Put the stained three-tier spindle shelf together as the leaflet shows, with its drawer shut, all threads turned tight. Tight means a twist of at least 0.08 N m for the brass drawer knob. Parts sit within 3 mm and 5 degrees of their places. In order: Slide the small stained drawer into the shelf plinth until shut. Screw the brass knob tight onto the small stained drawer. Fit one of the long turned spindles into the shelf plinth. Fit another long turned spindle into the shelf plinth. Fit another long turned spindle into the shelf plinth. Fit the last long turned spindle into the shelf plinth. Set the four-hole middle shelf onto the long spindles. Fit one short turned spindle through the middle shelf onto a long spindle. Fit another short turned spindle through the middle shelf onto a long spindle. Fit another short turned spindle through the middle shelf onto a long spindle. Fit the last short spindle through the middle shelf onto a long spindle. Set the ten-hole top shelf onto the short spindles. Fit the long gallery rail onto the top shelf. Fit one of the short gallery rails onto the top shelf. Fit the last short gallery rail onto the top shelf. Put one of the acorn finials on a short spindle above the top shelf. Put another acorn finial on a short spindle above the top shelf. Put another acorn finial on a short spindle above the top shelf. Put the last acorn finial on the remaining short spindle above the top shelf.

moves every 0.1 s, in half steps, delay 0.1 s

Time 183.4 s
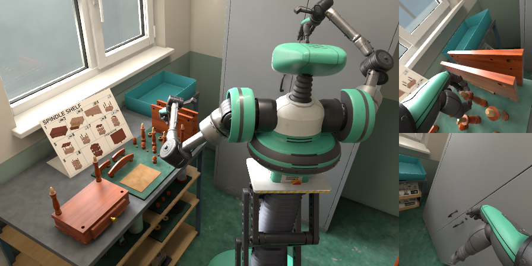C535 R628639642500600499496501600096t515488623i521606624m504606625r487607622l472604602e683633567 L471744618500600500544500410017t516466622i524432624m504436623r490460566l478461560e484708511

L498432499500498500500
L491414498503496500500
L482406493506492499500
L470406486509486502500
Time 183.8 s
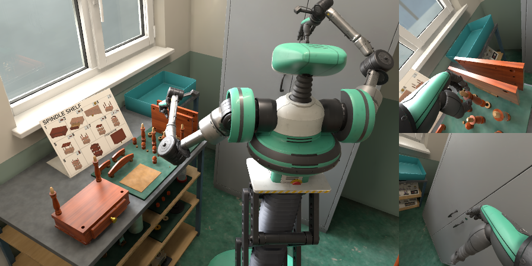C535 R628639642500600499496501600096t515488623i521606624m504606625r487607622l472604602e683633567 L470729618500600502546502411017t516465622i524432624m504436623r490460566l478461560e480704513

L461408479512482502500
L455418466513482500500
L454428455511484499500
L454442445511484499500
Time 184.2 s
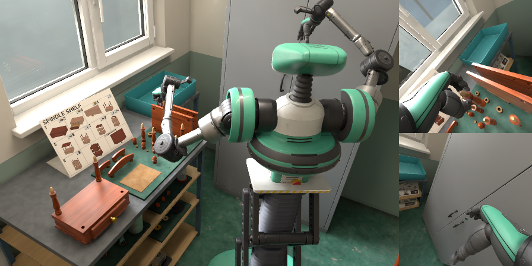C535 R628639642500600499496501600096t515488623i521606624m504606625r487607622l472604602e683633567 L463713614499600509555508417017t516465622i524432624m504436623r490460566l478461560e478702511

L453452437510486498500
L455466425505488497500
L455476415504492495500
L456488405504494495500
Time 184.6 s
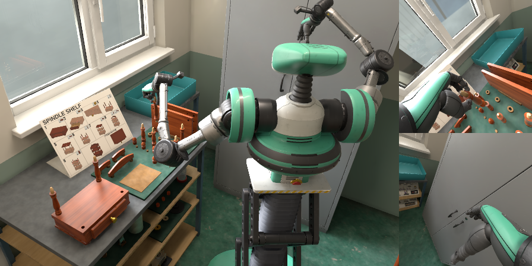C535 R628639642500600499496501600096t515488623i521606624m504606625r487607622l472604602e683633567 L453703602500599516563513423017t516465622i524432624m504436623r490460566l478461560e479704504

L455496397502494494500
L456498392501494496500
L456498392499494494500
L456500392499496494500e525514459
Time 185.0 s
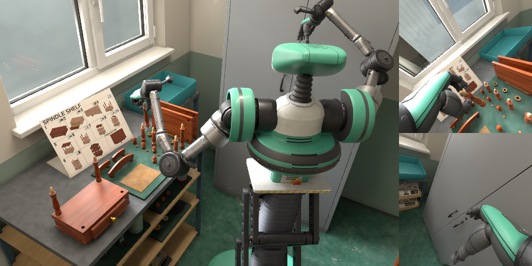C535 R628639642500600499496501600096t515488623i521606624m504606625r487607622l472604602e683633567 L442701579502598520567513427017t516465622i524432624m504436623r490460566l478461560e487711492

L456500395501496493500e523510462
L454500394502496494500
L454498394502494494500
L457500394499494494500
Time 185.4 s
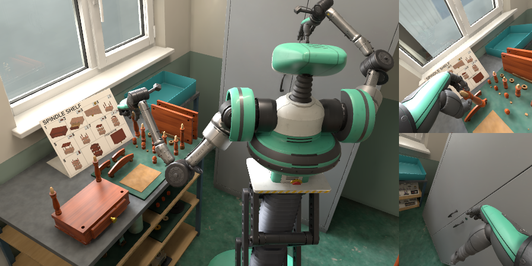C535 R628639642500600499496501600096t515488623i521606624m504606625r487607622l472604602e683633567 L434700560506598521570511429017t516465622i524432624m504436623r490460566l478461560e491712486

L457498394499496494500
L457500394501496493500
L456500395502494494500
L459500395498494496500
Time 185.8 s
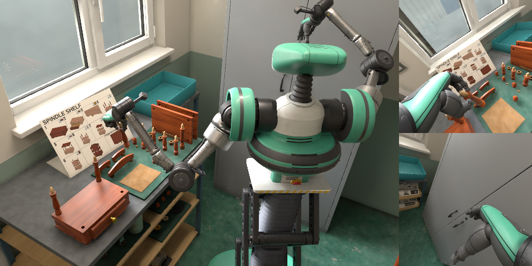C535 R628639642500600499496501600096t515488623i521606624m504606625r487607622l472604602e683633567 L424700535510597523573509432017t516465622i524432624m504436623r490460566l478461560e492712481

L460502393497494497500
L463504393496492499500
L466506393493492499500
L469508395490490502500
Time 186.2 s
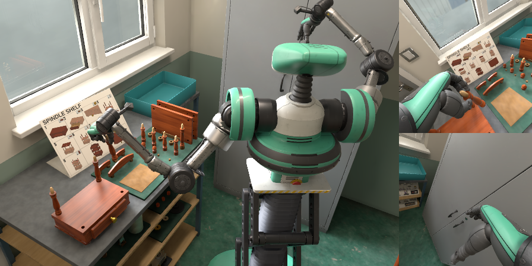C535 R628639642500600499496501600096t515488623i521606624m504606625r487607622l472604602e683633567 L417701516511597523576507435017t516465622i524432624m504436623r490460566l478461560e491709477

L471512395489490504500
L473516393486490504500
L474516392485488503500
L476516393485488506500
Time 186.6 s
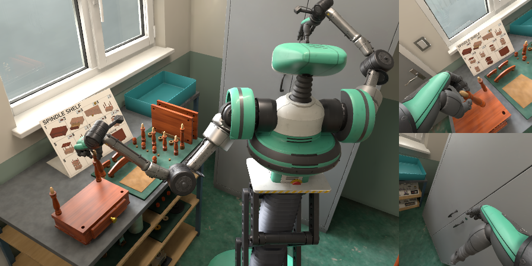C535 R628639642500600499496501600096t515488623i521606624m504606625r487607622l472604602e683633567 L410704494508598517580504440017t516465622i524432624m504436623r490460566l478461560e491706471

L479518396484488507500
L480524404485488506500
L482528414486490504500
L485536429489492504500
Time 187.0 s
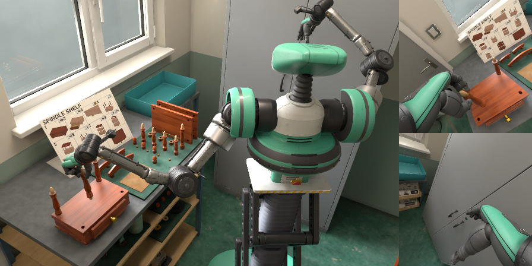C535 R628639642500600499496501600096t515488623i521606624m504606625r487607622l472604602e683633567 L405708472503600507584501446017t516465622i524432624m504436623r490460566l478461560e493702465

L488544444489494504500
L492552463
L493552479496498502500
L498544493
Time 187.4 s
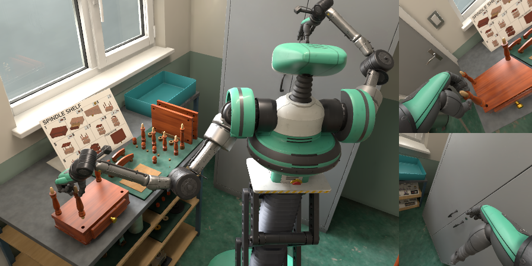C535 R628639642500600499496501600096t515488623i521606624m504606625r487607622l472604602e683633567 L402718459501600500587500450017t516465622i524432624m504436623r490460566l478461560e495703463

L501530498
L500514500
hold
hold
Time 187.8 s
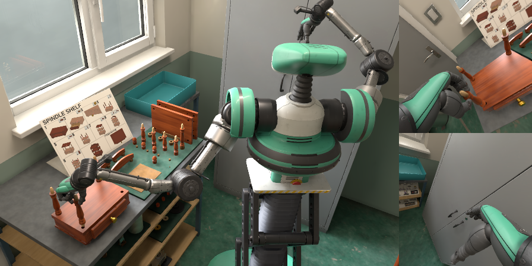C535 R628639642500600499496501600096t515488623i521606624m504606625r487607622l472604602e683633567 L402723459500600500587500450017t516465622i524432624m504436623r490460566l478461560e496704463

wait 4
L500502500
L501504498503498503500
L501508498
L501510498505500504500
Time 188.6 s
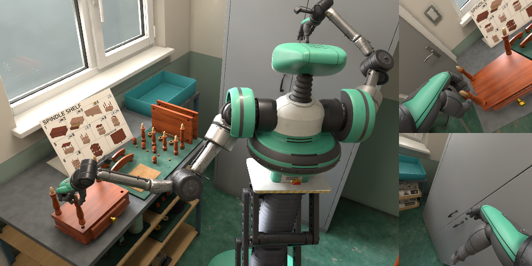C535 R628639642500600499496501600096t515488623i521606624m504606625r487607622l472604602e683633567 L402724459500600501587501451017t516465622i524432624m504436623r490460566l478461560e497704463

L500510500505500504500
L500510497
L498506499502500501500
L498506499
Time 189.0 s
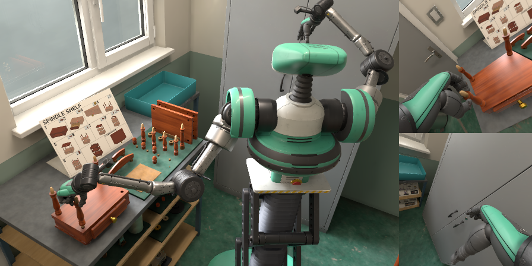C535 R628639642500600499496501600096t515488623i521606624m504606625r487607622l472604602e683633567 L402726458498600503587504451017t516465622i524432624m504436623r490460566l478461560e498706464

L500506500
L500506500
L500506500
L500506500
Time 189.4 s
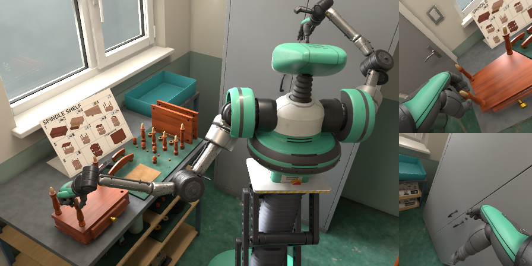C535 R628639642500600499496501600096t515488623i521606624m504606625r487607622l472604602e683633567 L401728458497600504587504451017t516465622i524432624m504436623r490460566l478461560e498706464

L500508500
L500510500
L500510500
L500510500
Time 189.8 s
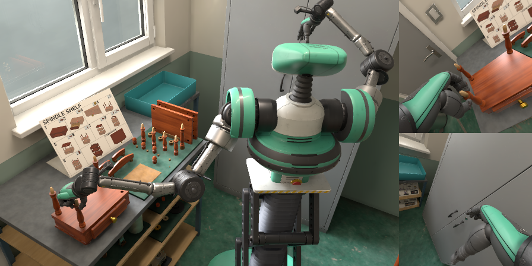C535 R628639642500600499496501600096t515488623i521606624m504606625r487607622l472604602e683633567 L401730458497600504587504451017t516465622i524432624m504436623r490460566l478461560e498707465

L500508500
L500506500
L500506500
L502506501
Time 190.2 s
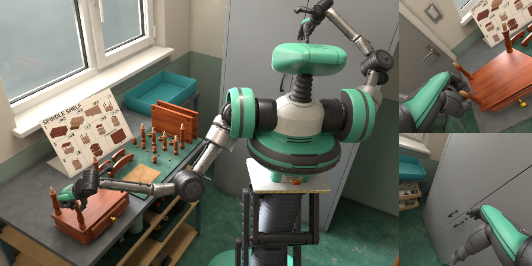C535 R628639642500600499496501600096t515488623i521606624m504606625r487607622l472604602e683633567 L401731458497600504587504451017t516465622i524432624m504436623r490460566l478461560e498707465

L500498500
hold
hold
L500500500
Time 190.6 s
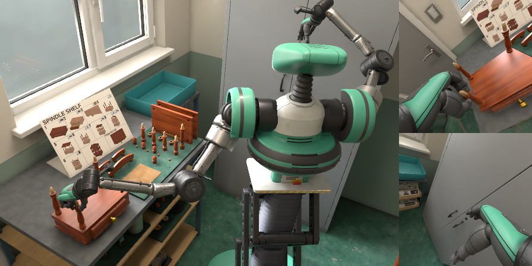C535 R628639642500600499496501600096t515488623i521606624m504606625r487607622l472604602e683633567 L401731458497600504587504451017t516465622i524432624m504436623r490460566l478461560e498707465

hold
hold
Lt500496498i500503499m500502499
L500498500t500499500i500501500m500501500
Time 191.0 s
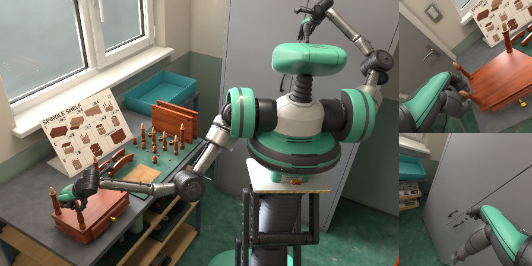C535 R628639642500600499496501600096t515488623i521606624m504606625r487607622l472604602e683633567 L401731458497600504587504451017t516465622i524432624m504436623r490460566l478461560e498707465

Lt500501500i500499500m500499500
L500494500t500501500i500498500m500498500
L500486500t500502500i500498500m500497500
L500476500t500502500i500497500m500497500
